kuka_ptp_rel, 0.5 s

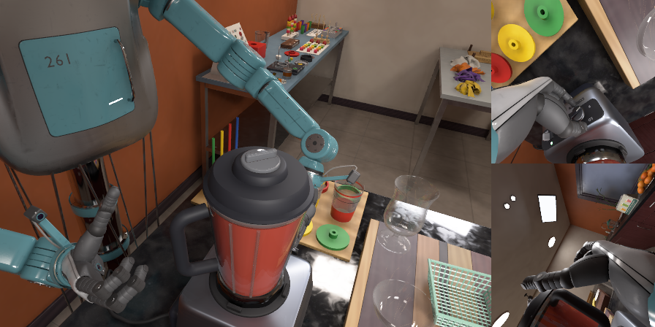R joints 15 28 -45 83 59 47 75, 509 -154 318, 49 71 51, 79 -61 8, 73, tips 71 -6 112, 23 80 105, 5 84 111. L joints 55 18 -62 34 96 -61 108, 577 134 125, 29 -91 -31, 20 -26 94, 24, tips 15 -20 124, 16 -74 126, 7 -44 73. Torso joints 570. Base. Camera 793 -310 651, -51 65 -56, 76 64 5

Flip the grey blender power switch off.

R: GRIP(72.5)
L: PTP_REL {A1 -1.64, A2 5.84, A3 0.27, A4 8.68, A5 -0.92, A6 0.24, A7 1.84}
L: GRIP(24.4)
L: SET_middle({middle_x 0.0, middle_y 0.0, middle_z 1.2})
